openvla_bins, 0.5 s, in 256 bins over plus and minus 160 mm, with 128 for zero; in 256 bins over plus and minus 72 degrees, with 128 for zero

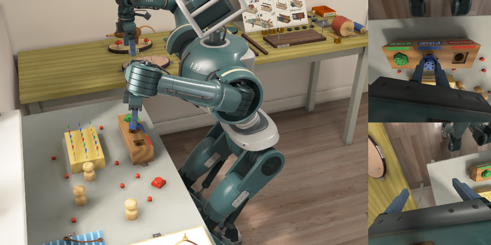R -227 -311 1894, 2 85 53, 32 49 -81, 110. L -182 -7 1658, -12 85 52, 6 53 -85, 26. Base. Camera 970, -2 -85 -53

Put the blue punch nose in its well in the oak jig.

128 128 128 128 128 128 255 128 137 132 128 128 128 1 128 128 128
